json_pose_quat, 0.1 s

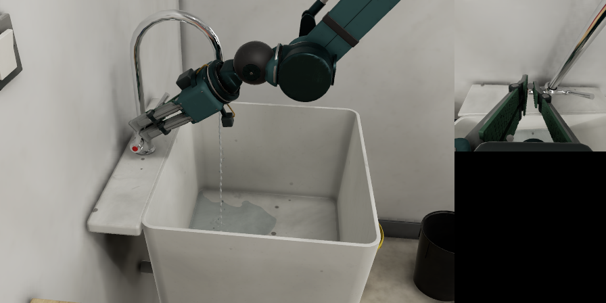R 1062 -106 428, 80 -11 -59, -6 -99 11, 13. Camera 756 856 1018, 10 -83 -55, -99 -13 0
{"arm": {"position": [1.062, -0.106, 0.428], "rotation": [0.064, 0.891, -0.001, 0.449], "gripper": 0.013}}

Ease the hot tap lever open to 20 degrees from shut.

{"arm": {"position": [1.060, -0.107, 0.428], "rotation": [0.065, 0.892, -0.001, 0.447], "gripper": 0.038}}
